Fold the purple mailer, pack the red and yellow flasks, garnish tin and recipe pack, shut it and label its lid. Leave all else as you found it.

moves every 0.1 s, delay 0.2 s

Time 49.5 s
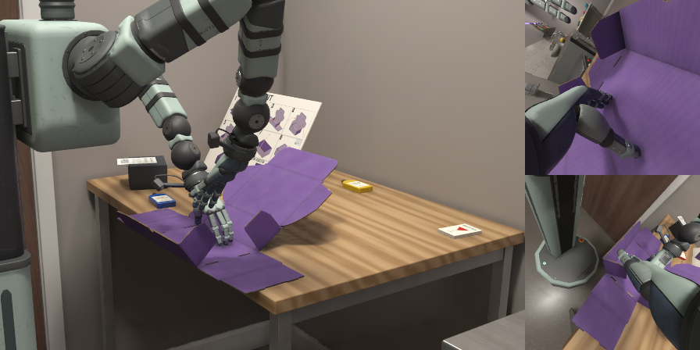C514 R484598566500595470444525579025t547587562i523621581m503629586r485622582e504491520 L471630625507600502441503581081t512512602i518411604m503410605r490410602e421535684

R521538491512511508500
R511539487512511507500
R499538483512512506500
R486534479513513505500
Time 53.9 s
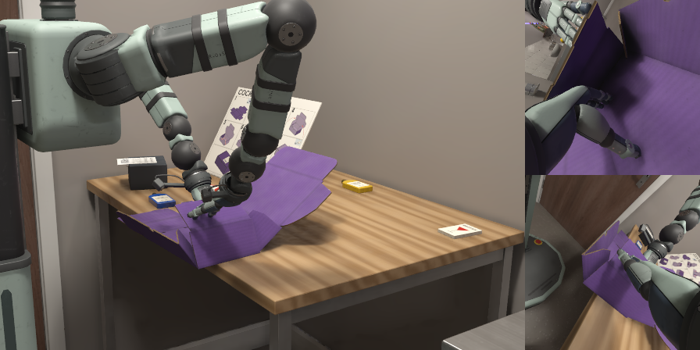C514 R478615582497600502450497587028t547587562i523620581m503634578r485622582e511506532 L471630625507600502441503581081t512512602i518411604m503410605r490410602e421535684

Rm500492510
Rm500491510
hold
Rm500492509
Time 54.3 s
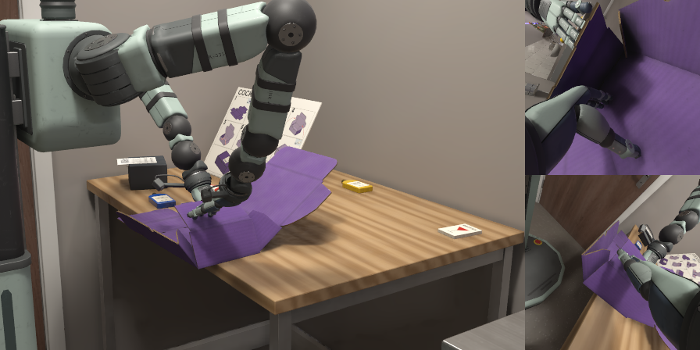C514 R478615582497600502450497587027t547587562i523620581m503632581r485622582e511506532 L471630625507600502441503581081t512512602i518411604m503410605r490410602e422535684

hold
hold
Rm500492509
Rm500491509
Rm500491510
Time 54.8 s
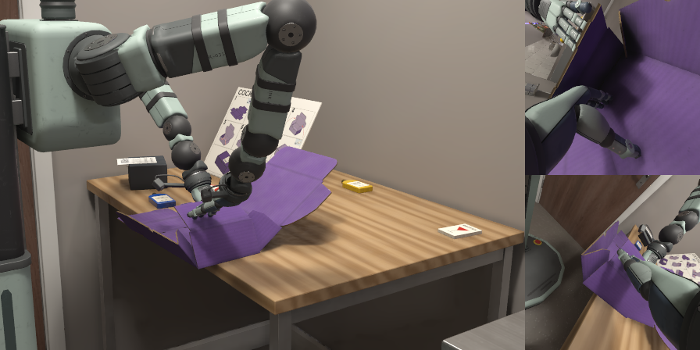C514 R478615582497600502450497587026t547587562i523620581m503631583r485622582e511506532 L471630625507600502441503581081t512512602i518411604m503410605r490410602e422535684

Lm502504502
Rm500491509
hold
hold
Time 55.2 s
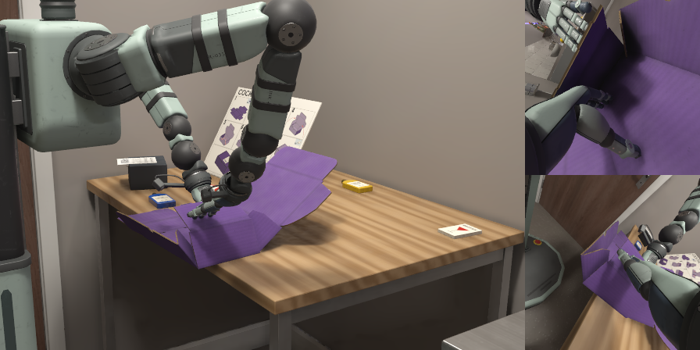C514 R478615582496600502450496587025t547587562i523620581m503629585r485622582e511506532 L471630625507600502441503581081t512512602i518411604m503410605r490410602e422535684

Lm503504502
Rm501493507
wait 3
Rm500494507
Rm500494506
R503496494501501502500 L496500501
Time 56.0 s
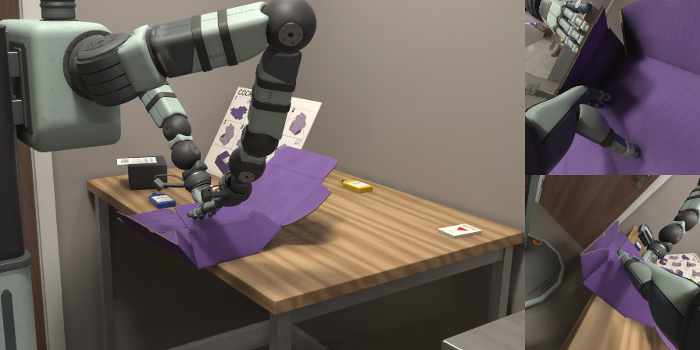C514 R478615582497600502450497587025t547587562i523620581m504628586r485622582e511506532 L471630625507600502441503581081t512512602i518411604m503410605r490410602e421535684

R506486487507503507500m500493507 L496478501
R507479481511506510500m500495504 L494458502t500498501
R505479477512509511500m500499501 L486450506t501502500m498499499
R506478472512510511500 L477456514t502503500m498497498e469468515
